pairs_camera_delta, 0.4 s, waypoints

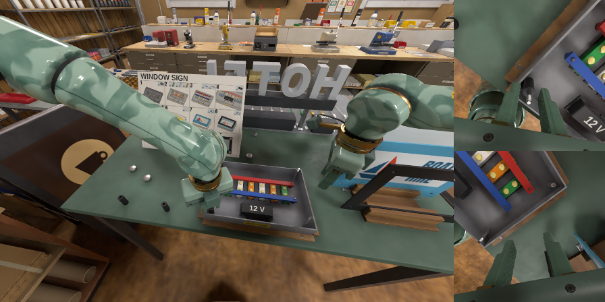R 260 71 398, 0 71 70, 54 -59 60, 39. L -45 150 417, 0 72 70, 93 -25 26, 26. Base. Head 0 44. Camera 449, 0 -72 -70

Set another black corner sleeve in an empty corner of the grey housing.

R: position x=+0 y=+0 z=+0 | L: position x=-1 y=-42 z=-39 rotation rx=+0.1 ry=+0.0 rz=+0.0 grip=+1 | base forward=+0 left=+0 turn_left=+0.0
